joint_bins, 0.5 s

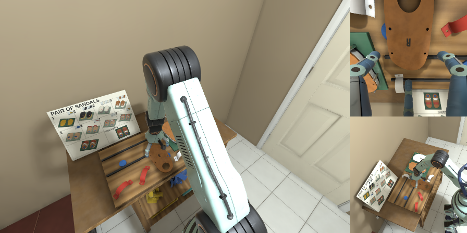R joints 24 29 115 14 17 -79, 433 -202 74, 20 -7 -98, 74 66 10, 106, tips 0 -74 146, 64 38 146, -29 17 146. Torso joints 278. Base. Camera 23 142 737, 46 -61 -65, -80 -60 0

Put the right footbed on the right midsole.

125 135 131 122 115 137 192 128 126 128 128 128 128 128 128 128 128 128 128 128
